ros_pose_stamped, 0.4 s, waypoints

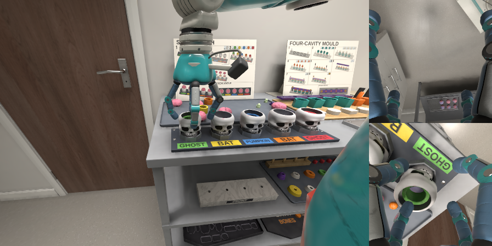R 331 -250 91, 1 0 -100, 67 74 0, 68, tips 0 -41 123, 41 0 123, 0 40 123, -41 0 123. L 396 370 265, 0 0 -100, 0 -100 0, 126, tips 0 73 123, 73 0 123, 0 -73 123, -73 0 123. Base. Head -41 29. Camera 145 -60 213, 66 -58 -48, -66 -75 0
right_pose: {position: {x: 0.3307, y: -0.2504, z: 0.0914}, orientation: {x: 0.358, y: 0.934, z: 0.001, w: 0.002}}
right_gripper: {position: 0.0676}
right_thumb: {thumb_x: 0.0000, thumb_y: -0.0406, thumb_z: 0.1235}
right_index: {index_x: 0.0407, index_y: 0.0000, index_z: 0.1232}
right_middle: {middle_x: 0.0000, middle_y: 0.0404, middle_z: 0.1231}
right_ring: {ring_x: -0.0408, ring_y: 0.0000, ring_z: 0.1233}
left_pose: {position: {x: 0.3961, y: 0.3704, z: 0.2651}, orientation: {x: 1.000, y: 0.001, z: -0.001, w: 0.001}}
left_gripper: {position: 0.1261}
left_thumb: {thumb_x: 0.0000, thumb_y: 0.0727, thumb_z: 0.1231}
left_index: {index_x: 0.0728, index_y: 0.0000, index_z: 0.1231}
left_middle: {middle_x: 0.0000, middle_y: -0.0728, middle_z: 0.1231}
left_ring: {ring_x: -0.0728, ring_y: 0.0000, ring_z: 0.1231}
base: {forward: 0.0000, left: 0.0000, turn_left: 0.000}
head: {pan: -0.722, tilt: 0.498}

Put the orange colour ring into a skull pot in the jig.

right_pose: {position: {x: 0.3595, y: -0.2699, z: 0.1093}, orientation: {x: 0.360, y: 0.933, z: -0.001, w: 0.000}}
right_gripper: {position: 0.0678}
right_thumb: {thumb_x: 0.0000, thumb_y: -0.0408, thumb_z: 0.1235}
right_index: {index_x: 0.0410, index_y: 0.0000, index_z: 0.1233}
right_middle: {middle_x: 0.0000, middle_y: 0.0397, middle_z: 0.1231}
right_ring: {ring_x: -0.0410, ring_y: 0.0000, ring_z: 0.1234}
left_pose: {position: {x: 0.3960, y: 0.3704, z: 0.2652}, orientation: {x: 1.000, y: 0.000, z: -0.001, w: 0.000}}
base: {forward: -0.0004, left: 0.0000, turn_left: 0.000}
